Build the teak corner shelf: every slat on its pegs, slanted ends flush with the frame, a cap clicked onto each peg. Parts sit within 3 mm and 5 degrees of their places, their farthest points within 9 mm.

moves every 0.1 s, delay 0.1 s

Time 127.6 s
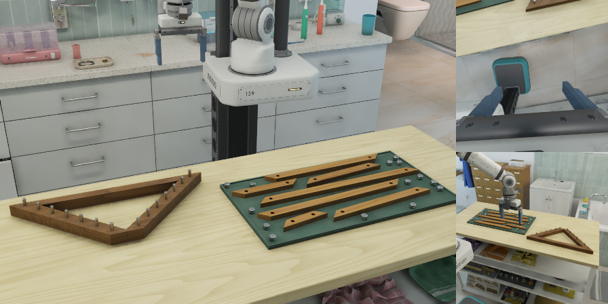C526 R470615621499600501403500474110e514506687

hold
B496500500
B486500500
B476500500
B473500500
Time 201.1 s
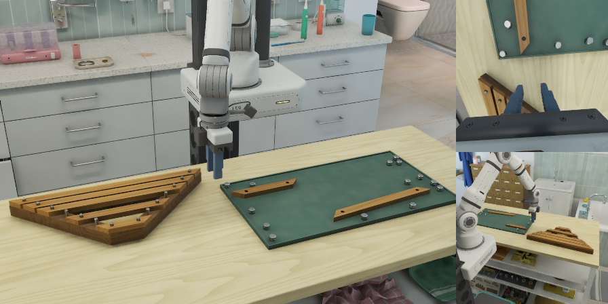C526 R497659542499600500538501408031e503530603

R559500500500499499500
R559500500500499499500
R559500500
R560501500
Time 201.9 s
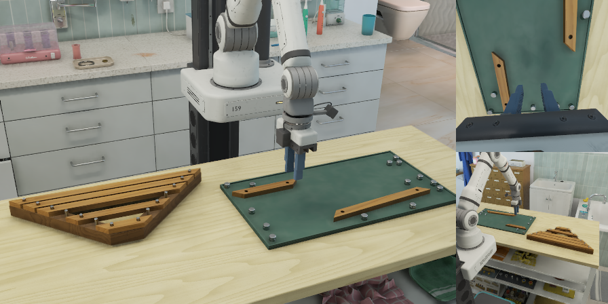C526 R544660543499600500541500409031e528532603

R559506500
R559507500500499499500
R559509500500498499500
R559510500
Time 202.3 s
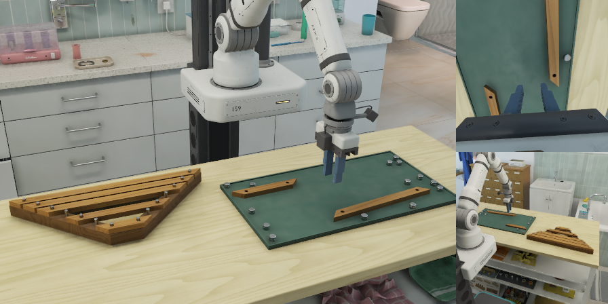C526 R568662542499600500542500409031e541537602

R555512500
R549515501500499500500
R538517500
R524517500
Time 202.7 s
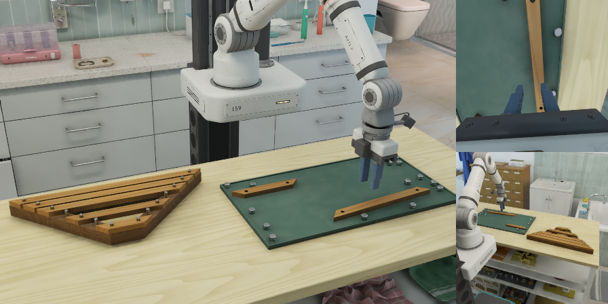C526 R590667542499600500543501410031e553546601

R512513500
R504507500
hold
hold
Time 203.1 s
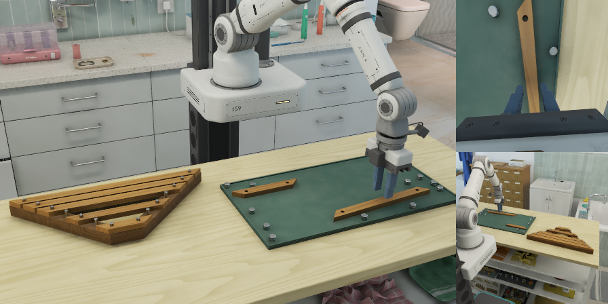C526 R597673542499600500544501410031e558552600

hold
hold
R499505500
R499510500
R499513500
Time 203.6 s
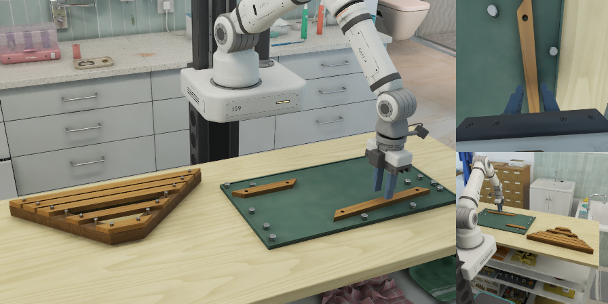C526 R597674542499600500544500410031e558552599

R500512500
R500508500
R500506500
hold
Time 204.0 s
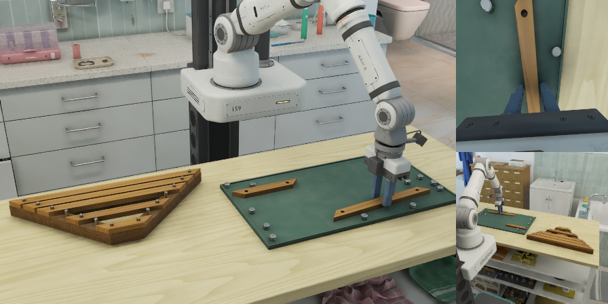C526 R597678542499600500544500410031e559555598

hold
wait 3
R500500501500500500469
hold
hold
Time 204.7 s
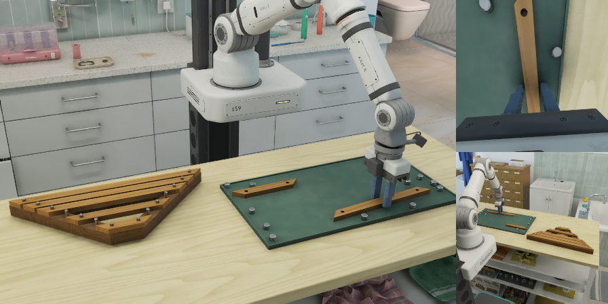C526 R597679542499600500544500410031e559555598

hold
hold
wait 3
R497490500500501500500
R494481499500503500500
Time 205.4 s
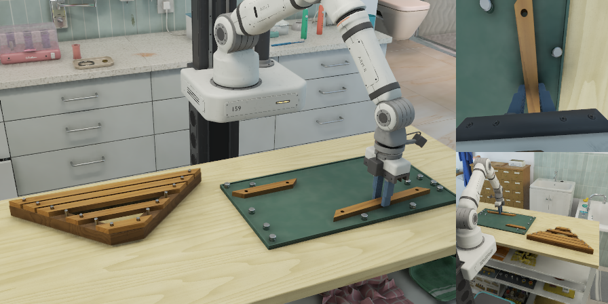C526 R597679543499600500544500410023e559555598

R484477499499509499500
R475481498500515500500
R467485497500519500500
R465488497501520500500
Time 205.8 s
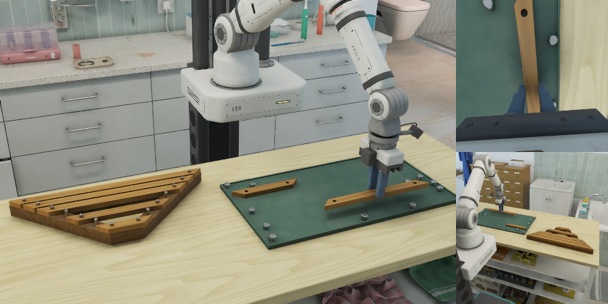C526 R591672542500600499533499406023e554549600

R463491497500521500500
R463492497500521500500
R464493497500521501500
R464494497500521500500
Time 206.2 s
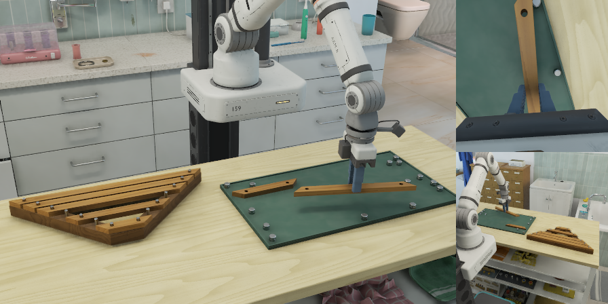C526 R577668541500600500505500400023e546543600

R464495497500521500500
R463495497500521500500
R464495497500521501500
R464496497500521501500
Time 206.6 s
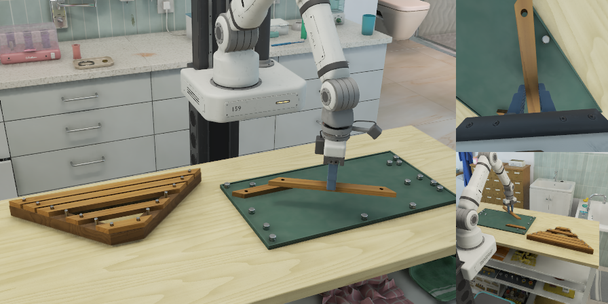C526 R562666539500600500476500403023e538539599

R464496497500521500500
R463496497500521500500
R464497497500521500500
R464497497500520500500
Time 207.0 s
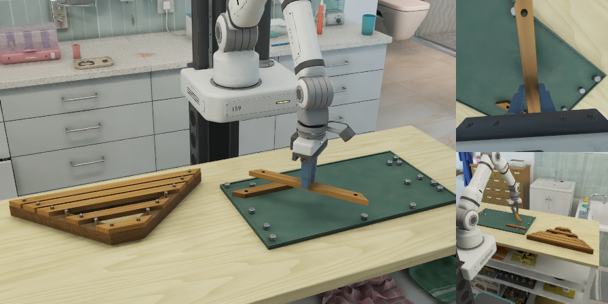C526 R548664538500600500449500414023e530536599

R464497497500520500500
R463497497500521500500
R464498497500521500500
R464498497500521500500
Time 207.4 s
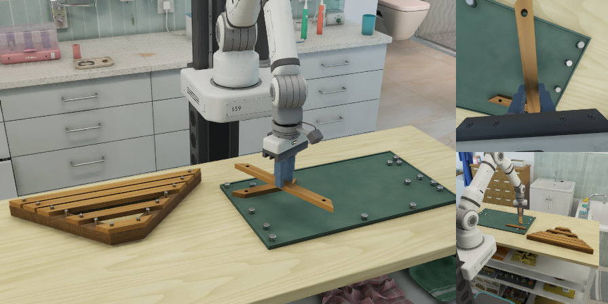C526 R533663537500600500427500432023e522535599

R464498497500521501500
R464498497500521501500
R464498497500521500500
R464498497500521500500
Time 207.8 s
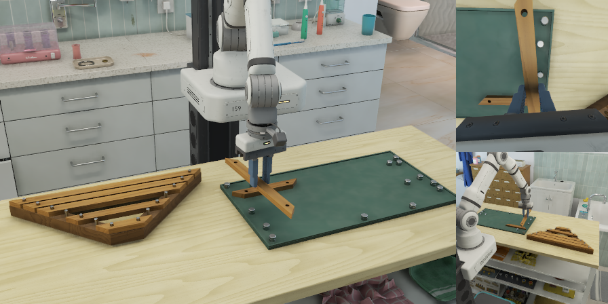C526 R519663536499600500410499456023e515534599

R463498497500521500500
R464498497500521500500
R464499497500521500500
R464499497500521500500
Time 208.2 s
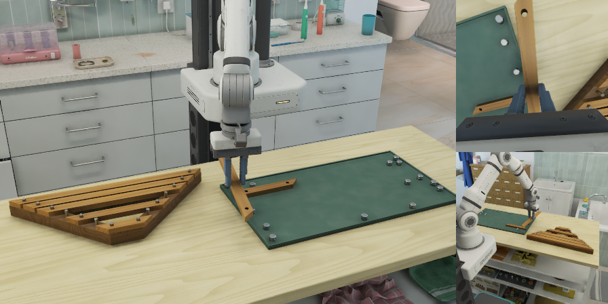C526 R505662535500600500401500484023e507534598

R464499497500520501500
R464499496500520501500
R464500497500521500500
R463500497500521500500
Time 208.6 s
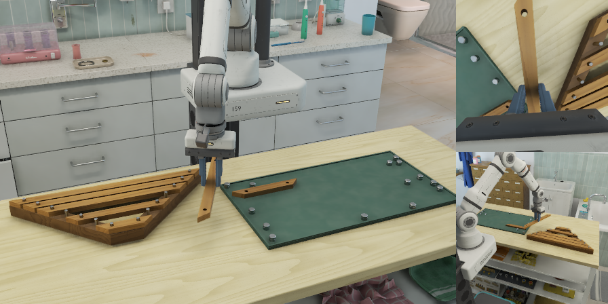C526 R490662534499600500401499513023e499535598

R463499497500521500500
R464499497500521500500
R464500497500521500500
R464501497500521500500
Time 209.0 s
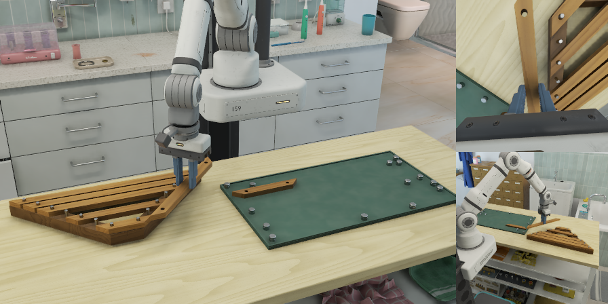C526 R476662532500600500409500541023e491537597

R464500497500521500500
R464500497500521500500
R464501497500521501500
R464501496500521501500
